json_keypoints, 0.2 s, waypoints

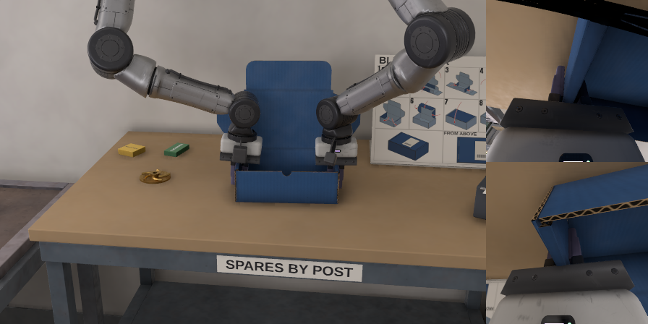R 70 -261 29, 0 -1 -100, -38 93 -1, 9. L -17 -47 34, -3 9 -100, 37 -92 -9, 13. Base. Camera -1282 -699 622, 83 42 -36, 45 -89 -1
{"right": {"points": [69.4, -259.8, 149.4, 75.2, -274.0, 29.5, 64.3, -247.2, 29.3]}, "left": {"points": [-13.4, -57.0, 153.2, -11.3, -61.7, 32.2, -23.4, -31.6, 35.2]}, "base": [0.0, 0.0, 0.000]}

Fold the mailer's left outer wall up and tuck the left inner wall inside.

{"right": {"points": [68.7, -257.8, 143.4, 73.5, -269.4, 23.5, 64.2, -246.8, 23.4]}, "left": {"points": [-16.1, -48.2, 152.7, -12.1, -58.2, 32.4, -22.9, -31.5, 33.2]}}
